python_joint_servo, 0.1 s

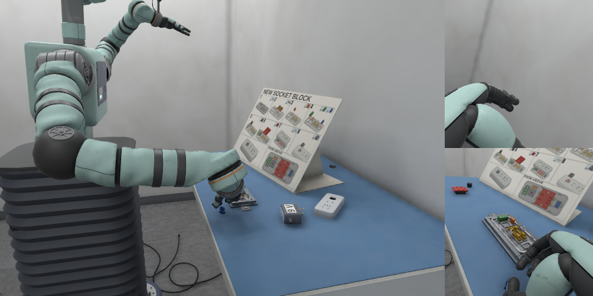R joints 9 66 -11 85 135 -77 -10, 400 -385 25, -28 44 -85, 85 53 0, 6, tips 14 26 91, 15 52 91, 6 37 62. L joints 4 104 49 130 -143 105 -72, 404 355 498, 84 -33 -42, -34 -94 7, 81, tips 13 10 103, 18 -89 104, 3 -89 105. Torso joints 286. Base. Camera 248 -1066 373, 21 94 -28, 98 -22 -1
right.servo_j([0.165, 1.159, -0.199, 1.492, 2.351, -1.349, -0.172])
right.gripper.move(0.006)
right.move_thumb(0.014, 0.026, 0.091)
right.move_index(0.015, 0.052, 0.091)
right.move_middle(0.006, 0.037, 0.062)
left.servo_j([0.070, 1.817, 0.851, 2.270, -2.490, 1.840, -1.265])
left.gripper.move(0.081)
left.move_thumb(0.013, 0.010, 0.103)
left.move_index(0.018, -0.089, 0.104)
left.move_middle(0.003, -0.089, 0.105)
torso.move(0.286)
base.move(0.000, 0.000, 0.000)

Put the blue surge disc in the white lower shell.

right.servo_j([0.169, 1.131, -0.217, 1.477, 2.332, -1.350, -0.193])
right.move_thumb(0.014, 0.027, 0.091)
right.move_index(0.015, 0.053, 0.091)
right.move_middle(0.005, 0.037, 0.062)
left.servo_j([0.070, 1.817, 0.850, 2.269, -2.489, 1.839, -1.264])
base.move(0.000, 0.000, -0.001)
